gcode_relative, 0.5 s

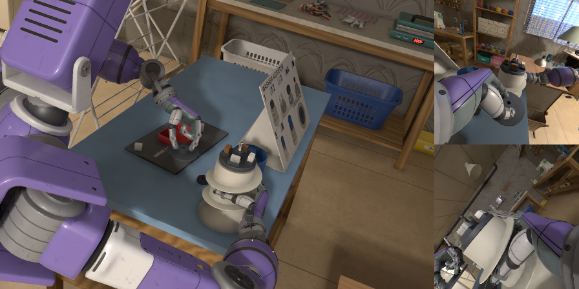R 569 104 116, -25 97 -2, 96 25 10, 96, tips 14 -15 122, 21 105 124, 4 101 127, -12 118 116. L 456 219 171, -23 -67 -70, -95 32 0, 16, tips 15 -25 124, 15 -65 125, 7 -45 63, -10 -43 56. Base. Camera 37 -702 807, 42 75 -52, 91 -39 17

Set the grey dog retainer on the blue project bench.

T1 G91 G1 X0.0 Y0.0 Z0.0 A0.0 B0.0 C0.0 S88.5
T2 G91 G1 X0.9 Y9.2 Z-115.2 A0.0 B-0.1 C-6.7 S0.6
